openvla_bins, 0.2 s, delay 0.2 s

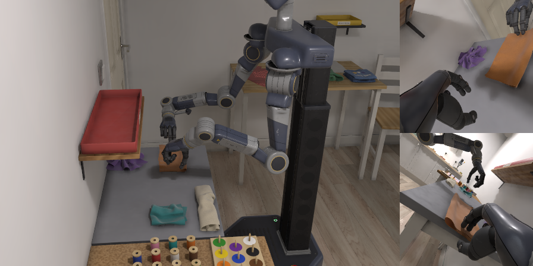R -133 52 2002, 3 99 -9, 6 -10 -99, 26, tips 15 27 124, 23 68 125, 6 69 125, -10 40 66, -21 39 59. L -96 120 1649, -13 86 50, 86 35 -38, 40, tips 15 -20 124, 24 -74 125, 7 -75 125, -10 -40 66, -21 -39 60. Base. Camera 942, 0 -90 -44

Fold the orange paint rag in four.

128 128 127 128 128 128 61 127 128 129 129 127 129 128 126 129 128 128 128 128 128 128 128 128 128 128 128 128 105 128 128 128 128 128 128 128 128 128 128 128 128 128 128 128 128 128 128
